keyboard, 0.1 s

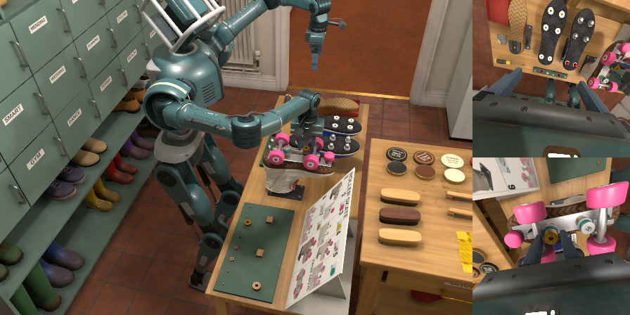R 187 1019 1189, 0 100 0, -96 0 26, 34. L 252 822 1474, 0 100 0, -27 0 -96, 110. Base. Camera 1257, -4 66 75, 100 7 0

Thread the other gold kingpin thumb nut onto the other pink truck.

R> r4
